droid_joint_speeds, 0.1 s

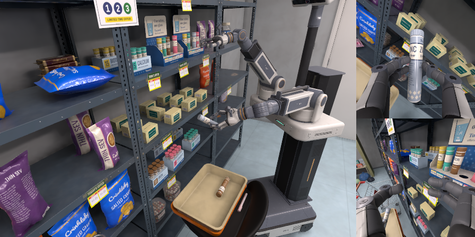R joints -15 135 56 -2 -54 91, 612 -24 1511, 96 23 -15, 24 -97 0, 45, tips 0 -32 130, 12 31 131, -12 31 131. L joints 23 96 15 60 -62 51, 637 212 1161, 76 -51 -39, -31 -83 47, 22, tips 0 20 145, 12 -18 146, -12 -20 147. Torso joints 704. Camera 971 1102 1657, -16 -88 -45, -98 20 -4

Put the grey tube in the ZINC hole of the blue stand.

[0.00, 0.00, -0.001, 0.00, 0.00, 0.00, 0.64, 0.000, 0.000, 0.000, 0.000, 0.000, 0.000, 0.000, 0.000, 0.000, -0.05, 0.14, 0.036, 0.55, -0.27, -0.35, 0.95, 0.000, 0.000, 0.000, 0.000, 0.000, 0.000, 0.000, 0.000, 0.000, 0.000]
